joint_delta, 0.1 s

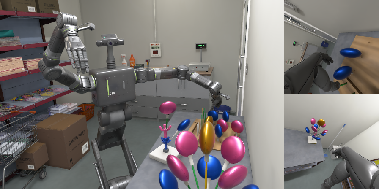R joints 126 40 -75 62 -98 102 -160, 518 -320 1409, -1 0 -100, 100 0 -1, 96, tips 15 -12 123, 21 106 124, 4 106 125, -13 107 122, -28 104 102. L joints 87 79 -103 71 61 -98 93, 302 687 949, -33 -10 -94, 28 -96 1, 66, tips 15 -6 124, 24 -87 125, 6 -87 125, -10 -40 66, -21 -39 60. Torso joints 347. Base. Camera 1467 -534 1547, -85 44 -28, 47 88 -6

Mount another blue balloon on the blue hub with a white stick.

L500498501501500498502501t500499500i499500500m499499500r500500500l500500500 B500500500
